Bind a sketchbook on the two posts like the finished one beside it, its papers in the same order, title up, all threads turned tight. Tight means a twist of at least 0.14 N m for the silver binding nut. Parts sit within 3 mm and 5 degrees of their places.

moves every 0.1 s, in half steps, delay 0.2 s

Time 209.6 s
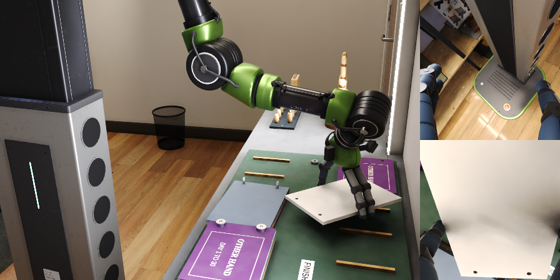C522 R566633491499600504535504406126t500430645i512593635m488593635e498557508 L392647552543570443410535475126t500575645i512426647m488426647e356552524

R500492500499574504500
R506492498497574503500
R510492497497574503500
R511492496497574503500
R513492496494574502500
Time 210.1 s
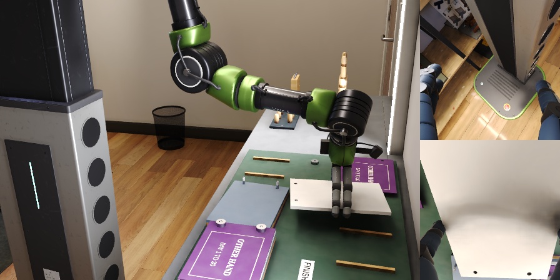C522 R566632491498600504479503402126t500430645i512593635m488593635e489559511 L392647552543570443410535475126t500575645i512426647m488426647e356552524

R518492497494574502500
R520492496494574502500
R520492496496564501500
R516494497496552499500
R510494497497532499500
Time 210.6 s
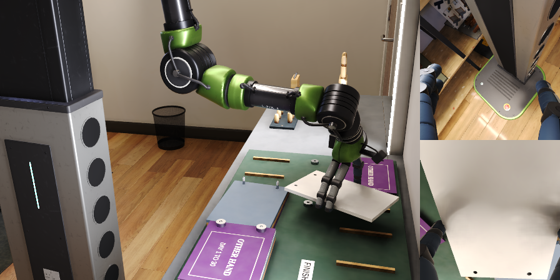C522 R570631490497600502430499429126t500430645i512593635m488593635e483560514 L392647552543570443410535475126t500575645i512426647m488426647e356552524

hold
hold
hold
hold
B503502496
B509507489
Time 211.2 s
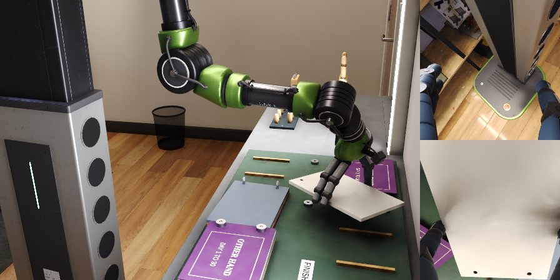C522 R572630490498600501418499443126t500430645i512593635m488593635e481560515 L392647552543570443410535475126t500575645i512426647m488426647e356552524

R499498503 B515512481
R498496507498500501500 B522517474
B528521467
B534525460
B539528453
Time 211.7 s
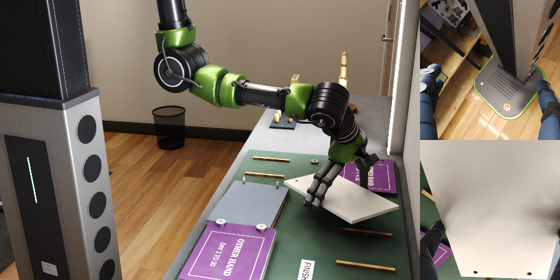C522 R567630488498600501415499448126t500430645i512593635m488593635e479560519 L391647562539570441408535481126t500575645i512426647m488426647e354552534

B544532447
B548534442
B552537438
B555539435
B558541432
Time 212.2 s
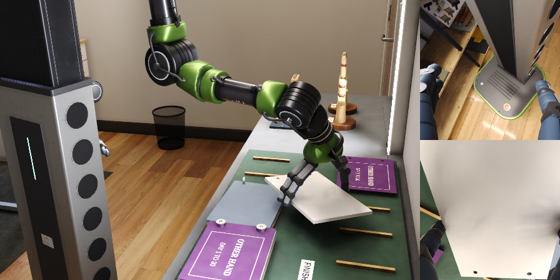C522 R553630488498600502406498465126t500430645i512593635m488593635e473560533 L394647593528570434406535498126t500575645i512426647m488426647e352552570

B560541430
B561542428
B561542428
B560541429
B559540431
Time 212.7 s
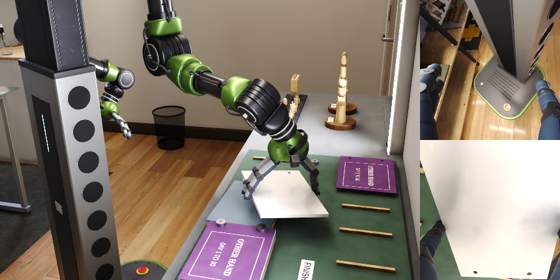C522 R535630492498600502401498490126t500430645i512593635m488593635e468560555 L407647634510570429409535522126t500575645i512426647m488426647e361552621

B556539433
B554538436
B550536440
B546533445
B541530450
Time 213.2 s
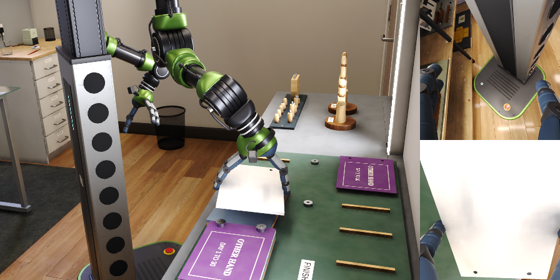C522 R519630499499600502401498514126t500430645i512593635m488593635e469560577 L430647668493570429417535543126t500575645i512426647m488426647e382552668

B536526457
B530522463
B525518470
B518514477
B512510486
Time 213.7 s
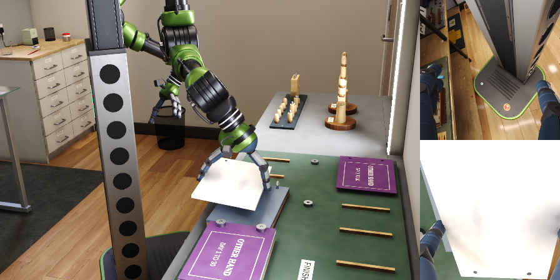C522 R509630506499600502405498530126t500430645i512593635m488593635e473560592 L449648687481570431425535556126t500575645i512426647m488426647e403552696

B505505494
hold
hold
hold
hold
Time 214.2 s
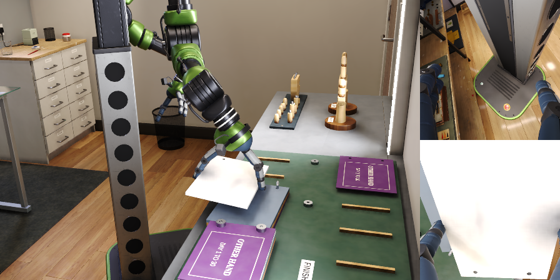C522 R507630508499600502406498534126t500430645i512593635m488593635e475560596 L453647691479570432427535559126t500575645i512426647m488426647e409552704

hold
hold
hold
hold
hold
